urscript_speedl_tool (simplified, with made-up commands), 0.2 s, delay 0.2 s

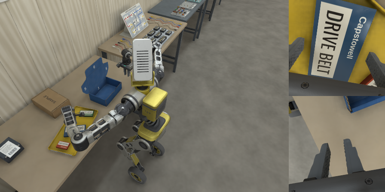R -117 1033 1257, -1 100 0, -83 -1 55, 24. L -472 1161 773, 0 100 -1, 15 -1 -99, 105. Base. Camera 1199, 2 72 70, 100 -3 0

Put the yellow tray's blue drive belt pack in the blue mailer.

right: speedl(in_tool([0.000, 0.000, 0.000, 0.00, 0.00, 0.00]), a=5)
right: rq_move(199)
left: speedl(in_tool([-0.001, 0.000, 0.009, 0.03, 0.01, 0.01]), a=5)
left: rq_move(22)
set_base([0.000, 0.000, 0.00])
